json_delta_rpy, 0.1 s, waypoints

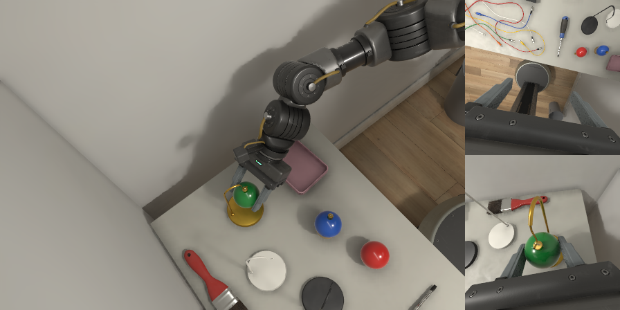R 627 -539 88, 66 12 -74, 17 -98 0, 59. L 383 -59 414, 0 0 -100, 0 -100 0, 110. Camera 740 -261 937, -16 -40 -90, -80 59 -12

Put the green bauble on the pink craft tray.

{"right": {"position": {"x": -7.0, "y": 0.6, "z": 4.0}, "rotation": {"roll": -0.2, "pitch": 0.2, "yaw": 0.0}, "grip": 0.51}, "left": {"position": {"x": -0.2, "y": 0.3, "z": 0.1}}}
